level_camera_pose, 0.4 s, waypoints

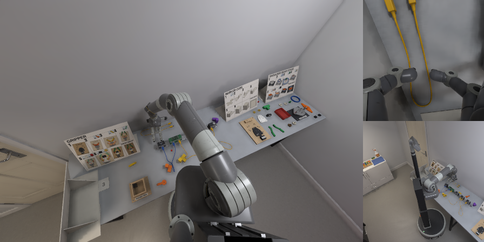R -219 992 586, 0 100 0, 14 0 -99, 21, tips 0 -23 157, 30 125 157, 0 21 160, -30 125 157. Base. Camera 1043, 0 83 56, 100 0 0
R445748396500600500514500401021t500500500i500500500m500500500r500500500 B500500500

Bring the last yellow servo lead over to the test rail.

R445760397499600500514500401022
